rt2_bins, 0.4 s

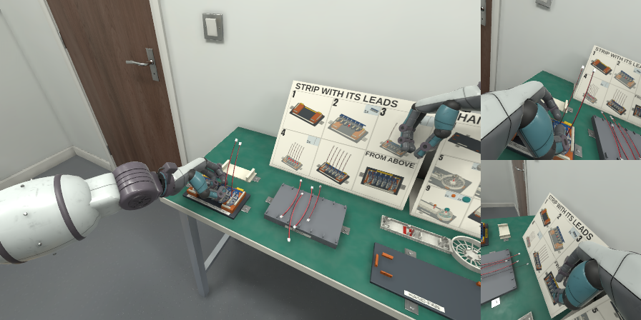R 764 -380 197, -24 19 -95, 94 31 -17, 14, tips 21 40 153, 30 75 154, 6 75 154. L 719 98 53, 6 -79 -61, -100 -6 -2, 3, tips 24 -42 133, 27 -75 135, 9 -54 93. Base. Camera 242 9 531, 79 8 -61, 10 -100 0

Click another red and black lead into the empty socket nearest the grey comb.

0 128 128 128 128 128 128 225 128 128 128 128 128 128 128 128 128 127 128 118 147 131 110 250 128 128 128 128 128 128 128 128 128 128 128 128
